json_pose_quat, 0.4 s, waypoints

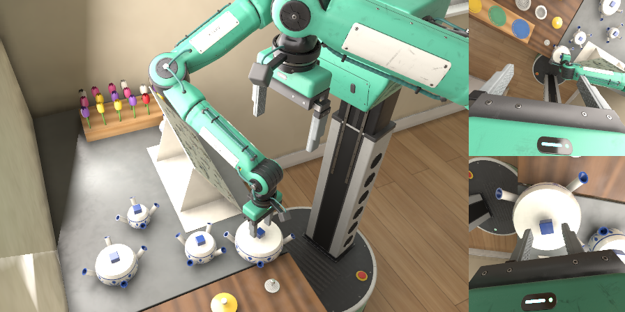R 412 42 888, 0 1 -100, 100 3 0, 50. L 541 180 1419, 1 -1 -100, 0 -100 1, 110. Base. Camera 980 517 1862, -50 -52 -69, -73 68 2
{"right": {"position": [0.412, 0.042, 0.888], "rotation": [0.003, -0.696, -0.718, -0.001], "gripper": 0.050}, "left": {"position": [0.541, 0.180, 1.419], "rotation": [0.004, 1.000, 0.000, 0.003], "gripper": 0.110}, "base": [0.000, 0.000, 0.000]}

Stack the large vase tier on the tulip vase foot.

{"right": {"position": [0.476, 0.008, 0.966], "rotation": [0.016, -0.716, -0.698, -0.019]}, "left": {"rotation": [0.003, 1.000, 0.000, 0.003]}}
